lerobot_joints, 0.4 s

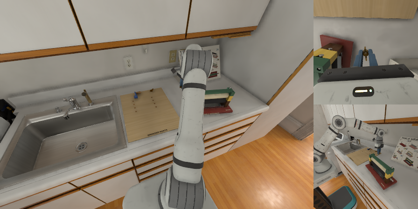R joints 31 43 71 0 67 57, 619 -336 116, 0 0 -100, 100 4 0, 16. Torso joints 540. Base. Camera 0 119 649, 67 -27 -69, -38 -93 0
{"j1.pos": 31.0, "j2.pos": 42.6, "j3.pos": 71.0, "j4.pos": -0.1, "j5.pos": 66.5, "j6.pos": 56.6, "grip.pos": 14, "t1.pos": 540.0, "forward.pos": 0.0, "left.pos": 0.0, "turn_left.pos": 0.0}

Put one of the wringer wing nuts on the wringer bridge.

{"j1.pos": 40.0, "j2.pos": 41.4, "j3.pos": 67.5, "j4.pos": -0.2, "j5.pos": 71.2, "j6.pos": 47.6, "grip.pos": 0, "t1.pos": 540.1, "forward.pos": 0.0, "left.pos": 0.0, "turn_left.pos": 0.0}
